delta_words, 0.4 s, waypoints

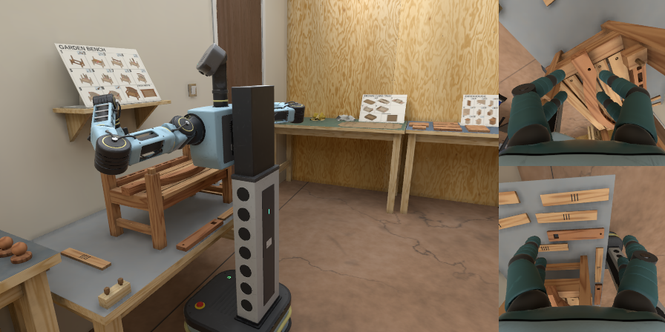R -25 357 1791, 0 100 0, 86 0 -51, 112, tips 19 -66 131, 19 66 131, -19 66 131, -19 -66 131. L -490 295 1159, 9 99 14, -54 -7 84, 46, tips 18 31 131, 19 -31 131, -19 -31 131, -19 31 130. Base. Camera 648, -1 27 96, 100 3 0

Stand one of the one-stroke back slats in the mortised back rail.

R up 2 near 2 tipaway 0t500500500i500500500m500500500r500500500 L near 1 tipaway 0 close 1t500500500i500500500m500500500r500499500 B479604431
